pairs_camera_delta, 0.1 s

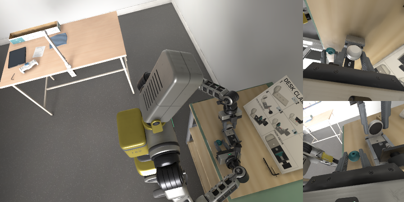R 384 237 1037, -17 -52 84, 98 -21 6, 34. L 446 152 1052, 20 80 56, 97 -26 2, 44. Base. Camera 1106, -11 -50 -86

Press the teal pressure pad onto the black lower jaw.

R: position x=+4 y=-13 z=-21 rotation rx=-6.4 ry=-6.5 rz=+13.9 grip=-34 | L: position x=+0 y=+0 z=+0 rotation rx=-0.1 ry=-0.1 rz=+0.1 grip=-10 | base forward=+0 left=+0 turn_left=+0.0
